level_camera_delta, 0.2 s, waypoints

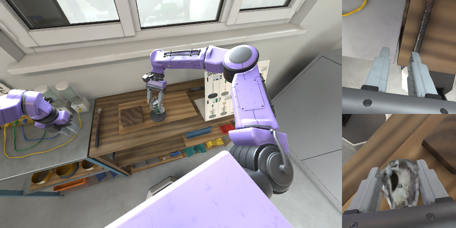R -90 467 419, -17 87 -47, -94 0 34, 51. L -470 485 253, -2 100 4, 96 1 28, 29. Camera 621, 0 81 59, 100 0 0

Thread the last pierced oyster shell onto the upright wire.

R500500500500500500513 L500500500
